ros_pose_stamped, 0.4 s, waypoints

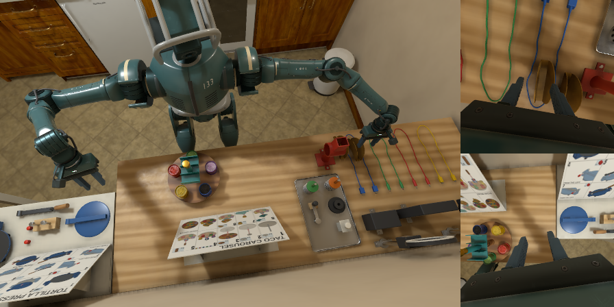R 407 -369 1144, 33 6 -94, 21 -98 1, 41. L 296 765 886, 20 0 -98, -2 -100 0, 54. Base. Camera 660 87 1920, -36 3 -93, 12 99 -2
right_pose: {position: {x: 0.4074, y: -0.3691, z: 1.1439}, orientation: {x: -0.980, y: -0.105, z: -0.170, w: 0.015}}
right_gripper: {position: 0.0407}
left_pose: {position: {x: 0.2962, y: 0.7650, z: 0.8860}, orientation: {x: -0.995, y: 0.010, z: -0.100, w: 0.001}}
left_gripper: {position: 0.0537}
base: {forward: 0.0000, left: 0.0000, turn_left: 0.000}

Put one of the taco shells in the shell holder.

left_pose: {position: {x: 0.2942, y: 0.7455, z: 0.8681}, orientation: {x: -0.995, y: -0.031, z: -0.100, w: 0.006}}
base: {forward: -0.0001, left: 0.0000, turn_left: 0.000}
